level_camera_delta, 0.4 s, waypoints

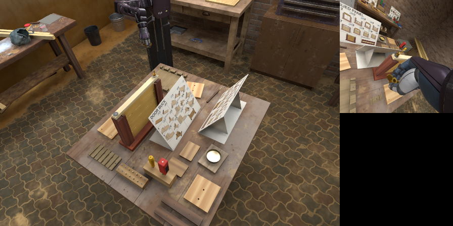R -210 812 1282, 2 100 -2, 16 -2 -99, 10, tips 13 25 104, 20 47 105, 6 49 105, -8 33 50, -17 31 48. Base. Camera 1232, -6 77 64, 100 8 0

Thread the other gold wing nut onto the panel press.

R500500500500500500490t502510497i498494498m499495497r500500500l501500500 B458455522
